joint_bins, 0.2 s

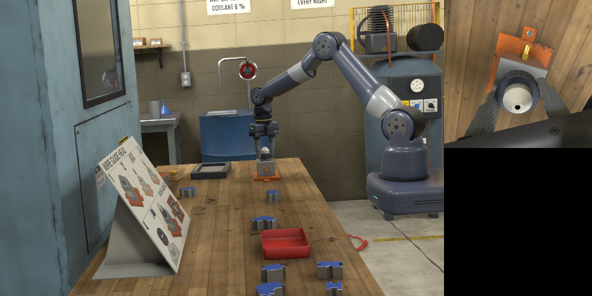R joints 38 48 67 0 65 -160, 490 -336 94, 0 0 -100, -85 -53 0, 53. Torso joints 515. Base. Camera 616 1796 476, 2 -99 -16, -100 -1 -7

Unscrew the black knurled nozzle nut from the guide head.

128 128 129 128 127 124 101 128 128 128 128
